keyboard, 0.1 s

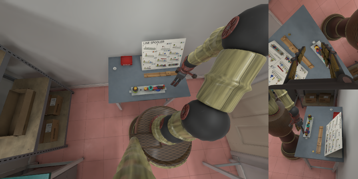R 347 815 391, 1 100 0, -50 1 -87, 61. Camera 1029, 0 93 36, 100 0 0

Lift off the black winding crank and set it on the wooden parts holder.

> a23 f7 s1 q8 x23
